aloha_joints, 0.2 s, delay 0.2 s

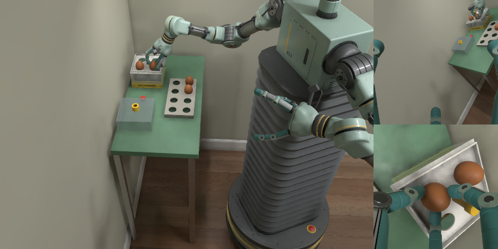R joints 12 42 14 91 67 -102 99, 488 -566 121, 44 -15 -89, 16 -96 24, 35, tips 0 -25 146, 22 13 146, -22 12 146. L joints -6 65 36 136 -79 63 -138, 366 248 483, 51 -83 -21, -86 -48 -17, 142, tips 0 82 147, 71 -41 147, -71 -41 147. Torso joints 482. Base. Camera 836 913 1217, -23 -67 -71, -94 34 -1
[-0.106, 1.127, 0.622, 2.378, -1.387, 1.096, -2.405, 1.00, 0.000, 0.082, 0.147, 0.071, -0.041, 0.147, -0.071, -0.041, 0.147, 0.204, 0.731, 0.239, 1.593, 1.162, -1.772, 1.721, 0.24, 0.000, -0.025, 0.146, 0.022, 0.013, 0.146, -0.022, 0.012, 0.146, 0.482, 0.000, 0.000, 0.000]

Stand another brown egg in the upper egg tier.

[-0.106, 1.127, 0.622, 2.378, -1.387, 1.096, -2.405, 1.00, 0.000, 0.082, 0.147, 0.071, -0.041, 0.147, -0.071, -0.041, 0.147, 0.204, 0.731, 0.239, 1.592, 1.160, -1.770, 1.720, 0.25, 0.000, -0.026, 0.146, 0.024, 0.013, 0.146, -0.023, 0.012, 0.146, 0.482, 0.000, 0.000, 0.000]
